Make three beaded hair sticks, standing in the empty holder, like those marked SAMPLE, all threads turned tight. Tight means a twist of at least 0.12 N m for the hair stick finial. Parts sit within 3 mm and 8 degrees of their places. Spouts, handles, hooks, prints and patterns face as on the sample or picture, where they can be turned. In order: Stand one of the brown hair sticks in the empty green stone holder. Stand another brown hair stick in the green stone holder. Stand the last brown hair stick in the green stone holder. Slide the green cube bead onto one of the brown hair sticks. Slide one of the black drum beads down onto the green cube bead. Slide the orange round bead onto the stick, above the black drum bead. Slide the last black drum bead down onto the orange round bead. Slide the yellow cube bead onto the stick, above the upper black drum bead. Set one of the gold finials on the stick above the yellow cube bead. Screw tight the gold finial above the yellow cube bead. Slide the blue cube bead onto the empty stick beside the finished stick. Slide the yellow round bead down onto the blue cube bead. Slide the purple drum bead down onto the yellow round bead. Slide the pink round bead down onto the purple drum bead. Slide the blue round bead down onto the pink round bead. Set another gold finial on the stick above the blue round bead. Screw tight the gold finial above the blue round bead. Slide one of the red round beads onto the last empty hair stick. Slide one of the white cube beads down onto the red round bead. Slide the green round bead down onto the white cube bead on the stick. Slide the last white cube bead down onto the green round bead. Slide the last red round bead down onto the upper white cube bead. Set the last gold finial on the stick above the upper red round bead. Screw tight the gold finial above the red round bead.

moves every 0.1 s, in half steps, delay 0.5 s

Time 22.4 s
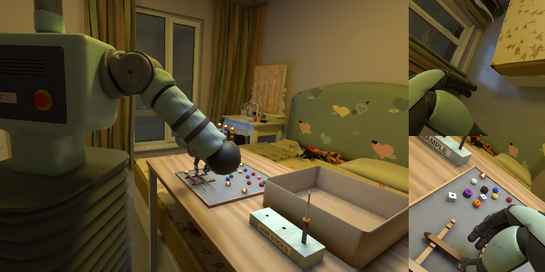C514 R501596473489597519587500549024t513521604i518558606m503557605e515549384 L319529523500600500483500401080t513510603i518411604m503410605e291538456

R499512497i500494500
R501504498t500505500i500494500m500494500
R501500498t500504500i500494500m500494500
Rt500504500i500494500m500494500
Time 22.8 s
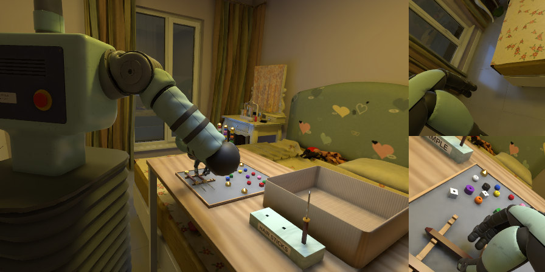C514 R501599473489597519587500549024t513521604i518558606m503557605e514550384 L319529523500600500483500401080t513510603i518411604m503410605e291538456

Rt500504500i500493500m500494500
R501494498i500497499m500499499
R499482497t500504499i500496498m500498499
R499464497t501508497i499493497m500497498e510488502
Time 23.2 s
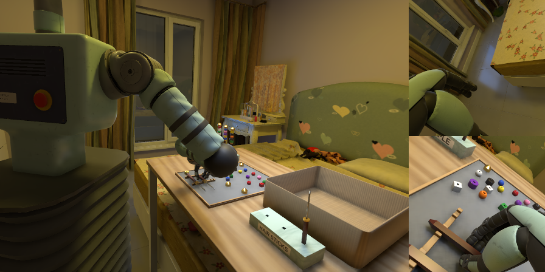C514 R501603473489597519587500549012t513527604i518551606m504551606e513551384 L319529523500600500483500401080t513510603i518411604m503410605e291538456

R504440495499500497500t501512495i499493496m500496498
R514418493495500496500i500495497
R533400487486500493500i500495497e532466513
R551394480477500487500t502511497e542450520
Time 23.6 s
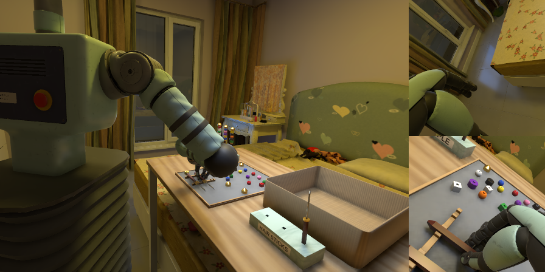C514 R501603473489597519587500549005t513529605i518547607m504547606e513551384 L319529523500600500483500401080t513510603i518411604m503410605e291538456

R567398472472500484500i499493497e542440518
R577406463467500482500e543428512
R581414454464500478500e544416505
R586424445462500478500
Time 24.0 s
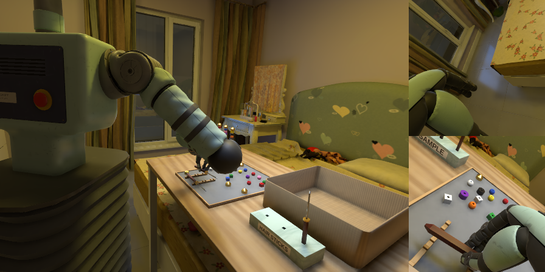C514 R503591472491598518588499548004t512530604i518545606m504546605e516547384 L319529522500600500483500401080t513510603i518411604m503410605e291538456

R587434437458500476500
R587442428457502475500e522410477
R583454418457502475500e510422469
R580466412455502474500e504440460
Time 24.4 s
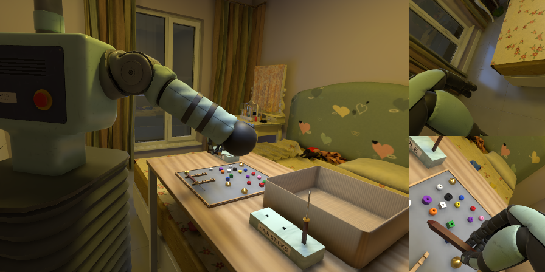C514 R517569466501600498587500549004t513530604i518546606m504547605e526534386 L319529523500600500483500401080t513510603i518411604m503410605e291538456

R573478402455502474500e495464454
R568490395455502474500
R558506388455500474500
R549520384457500475500
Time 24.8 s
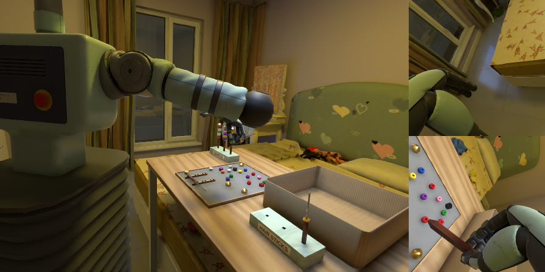C514 R536555451518593468587500549004t513530604i518546606m504547605e532514383 L319529523500600500483500401080t513510603i518411604m503410605e291538456

R538536383460502477500
R526550384462502478500
R515566390466502479500
R506580399468502483500
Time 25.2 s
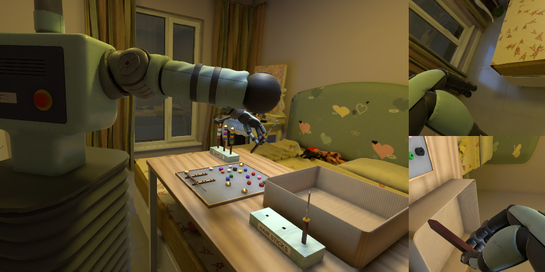C514 R552549430533573440587500549004t513530604i518546606m504547605e531506372 L319529522500600500483500401080t513510603i518411604m503410605e291538456

R499588422476500486500
R494588446483500490500e488558501
R495568469491500496500e492546507
R497542488e497526507
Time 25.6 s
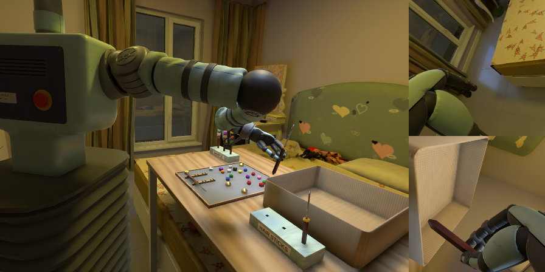C514 R561556404543545422588500548004t513530604i518546606m504547605e527506359 L319529522500600500483500401080t513510603i518411604m503410605e291538456

R497520496t500510497m500496498
hold
hold
R499496497
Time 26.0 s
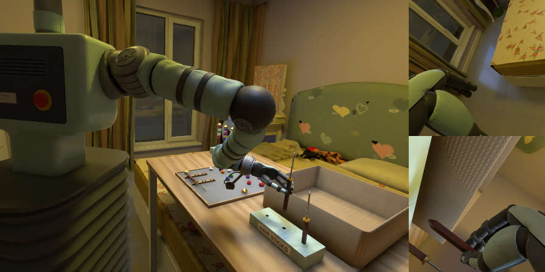C514 R561575387547524415588499548004t513530604i518546606m504547605e524515357 L319529522500600500483500401080t513510603i518411604m503410605e291538456

hold
hold
R500498500
R501502498497500501500
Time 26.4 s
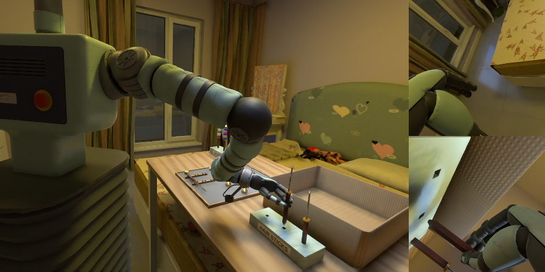C514 R561581385547523415588500548004t513530604i518546605m503547605e523519358 L319529523500600500483500401080t513510603i518411604m503410605e291538456

R501506498
R501506498
R501508498
R500508500
R500508500
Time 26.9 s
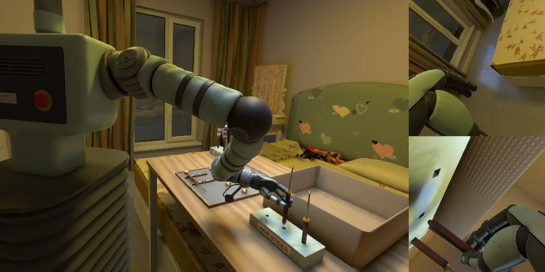C514 R561581385547523415588500548004t513530604i518546605m503547605e524519358 L319529522500600500483500401080t513510603i518411604m503410605e291538456

R499508497
R499508497
R498508499
R498508499
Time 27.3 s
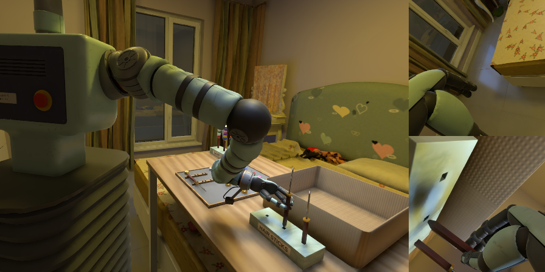C514 R562583385547522414588501548004t513530604i518546605m503547605e523520358 L319529522500600500483500401080t513510603i518411604m503410605e291538456

R499508497
R499508497
R500508500
R500508500
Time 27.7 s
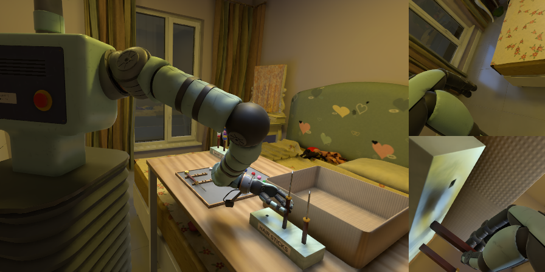C514 R562585385547522414588501548004t513530604i518546605m503547605e523522359 L319529522500600500483500401080t513510603i518411604m503410605e291538456

R499508497
R499508497
R498508499
R498506499
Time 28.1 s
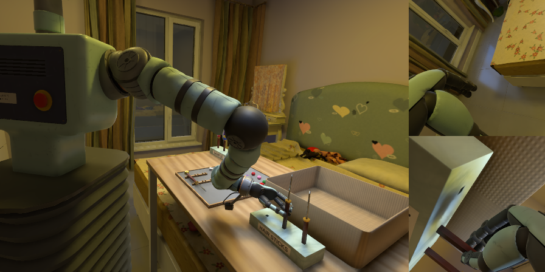C514 R562588385547522414588501548004t513530604i518546605m503547605e523524360 L319529522500600500483500401080t513510603i518411604m503410605e291538456

R500504500
R500502500
R499500497
hold
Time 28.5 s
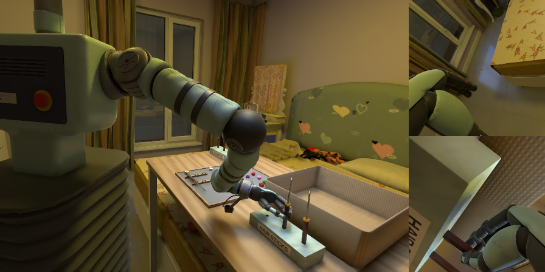C514 R562590385547522414588501548004t513530604i518546605m503547605e522526360 L319529522500600500483500401080t513510603i518411604m503410605e291538456

hold
hold
Rt500505498i500496499m500498499
R497496501501500498500t499500500i500499500m500499500
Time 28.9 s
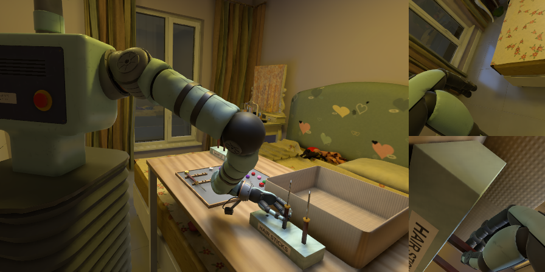C514 R562592385547522414588501548004t513530604i518546605m503547605e522527361 L319529522500600500483500401080t513510603i518411604m503410605e291538456

R492494512t500499500i500501500m500501500
R485490526e498510508
R477484544504500502500i500501500m500501500
R468478562509498504500t500497500i500505500m500504500
R463470578528488511500t500491500i500510500m500510500
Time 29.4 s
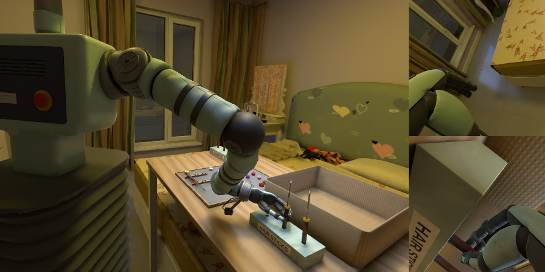C514 R562592385547522414588501548004t512530604i518546606m503547605e522527361 L319529522500600500483500401080t513510603i518411604m503410605e291538456

R465462588548478516500t500493500e523458507
R470462581558470512500
R476466568563464508500
R479468563565466507500
